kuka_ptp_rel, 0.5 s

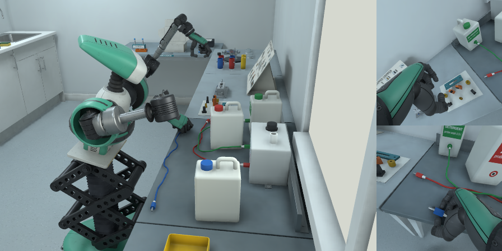R joints 122 2 -102 122 -126 78 -35, 360 180 847, 1 46 -89, 99 -10 -4, 13, tips 17 26 106, 17 66 107, 6 43 73, -10 40 66, -22 39 60. L joints -2 95 71 100 95 -104 16, 418 438 1149, 1 0 -100, -100 -1 -1, 18, tips 17 -24 106, 17 -70 108, 6 -44 74, -10 -40 66, -21 -39 59. Torso joints 136. Base. Camera 675 -1400 1600, -16 90 -41, 99 17 -2

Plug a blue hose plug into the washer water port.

R: PTP_REL {A1 0.20, A2 0.14, A3 0.31, A4 0.11, A5 0.32, A6 0.12, A7 -0.16}
R: GRIP(7.3)
R: SET_thumb({thumb_x 1.0, thumb_y 5.2, thumb_z 0.0})
R: SET_index({index_x 1.6, index_y -4.2, index_z 0.2})
L: PTP_REL {A1 0.06, A2 -0.03, A3 0.05, A4 0.05, A5 0.01, A6 -0.07, A7 0.02}
L: GRIP(18.4)
